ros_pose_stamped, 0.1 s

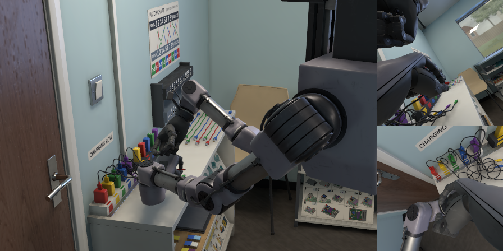R 595 11 217, -42 78 -46, 75 1 -66, 9, tips 16 29 108, 22 63 109, 5 43 74, -11 40 66, -27 38 59. L 644 -122 100, 29 -77 -57, -26 51 -82, 0, tips 21 -39 125, 21 -53 120, 5 -34 76, -11 -33 67, -26 -33 61. Base. Camera -320 974 785, 60 -72 -34, -77 -63 -3
right_pose: {position: {x: 0.5953, y: 0.0107, z: 0.2166}, orientation: {x: -0.699, y: -0.489, z: -0.061, w: 0.518}}
right_gripper: {position: 0.0094}
right_thumb: {thumb_x: 0.0156, thumb_y: 0.0288, thumb_z: 0.1079}
right_index: {index_x: 0.0223, index_y: 0.0630, index_z: 0.1091}
right_middle: {middle_x: 0.0050, middle_y: 0.0433, middle_z: 0.0742}
right_ring: {ring_x: -0.0113, ring_y: 0.0400, ring_z: 0.0659}
right_little: {little_x: -0.0271, little_y: 0.0378, little_z: 0.0591}
left_pose: {position: {x: 0.6435, y: -0.1224, z: 0.1002}, orientation: {x: -0.188, y: 0.865, z: -0.460, w: 0.070}}
left_gripper: {position: 0.0000}
left_thumb: {thumb_x: 0.0208, thumb_y: -0.0390, thumb_z: 0.1248}
left_index: {index_x: 0.0211, index_y: -0.0531, index_z: 0.1199}
left_middle: {middle_x: 0.0050, middle_y: -0.0342, middle_z: 0.0764}
left_ring: {ring_x: -0.0106, ring_y: -0.0328, ring_z: 0.0670}
left_little: {little_x: -0.0260, little_y: -0.0329, little_z: 0.0607}
base: {forward: 0.0000, left: 0.0000, turn_left: 0.000}

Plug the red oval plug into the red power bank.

right_pose: {position: {x: 0.5956, y: 0.0103, z: 0.2165}, orientation: {x: -0.699, y: -0.489, z: -0.062, w: 0.517}}
right_gripper: {position: 0.0099}
right_thumb: {thumb_x: 0.0157, thumb_y: 0.0283, thumb_z: 0.1079}
right_index: {index_x: 0.0227, index_y: 0.0630, index_z: 0.1091}
right_middle: {middle_x: 0.0050, middle_y: 0.0433, middle_z: 0.0743}
right_ring: {ring_x: -0.0115, ring_y: 0.0399, ring_z: 0.0652}
right_little: {little_x: -0.0273, little_y: 0.0374, little_z: 0.0588}
left_pose: {position: {x: 0.6436, y: -0.1222, z: 0.1002}, orientation: {x: -0.188, y: 0.865, z: -0.460, w: 0.070}}
left_thumb: {thumb_x: 0.0242, thumb_y: -0.0692, thumb_z: 0.1101}
left_index: {index_x: 0.0200, index_y: -0.0360, index_z: 0.1101}
left_ring: {ring_x: -0.0103, ring_y: -0.0328, ring_z: 0.0670}
left_little: {little_x: -0.0261, little_y: -0.0328, little_z: 0.0607}
base: {forward: 0.0002, left: -0.0014, turn_left: 0.000}
